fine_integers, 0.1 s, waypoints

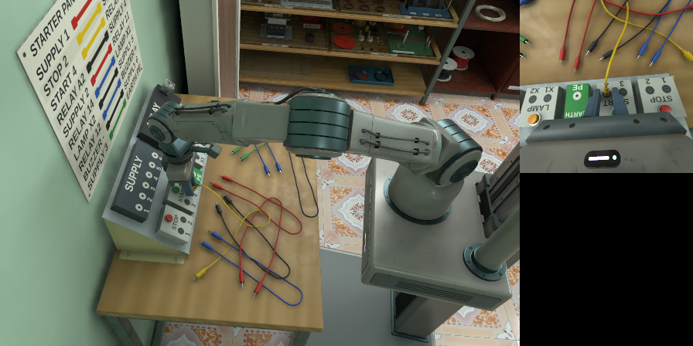R 618 77 882, -12 -2 -99, -14 99 0, 21. Base. Camera 366 653 1692, 9 -63 -77, -98 -20 6
61839,7697,88246,2172,-30138,194,2119,0,0,0

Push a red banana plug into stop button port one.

61780,7721,89079,2184,-30243,195,2119,-35,0,0
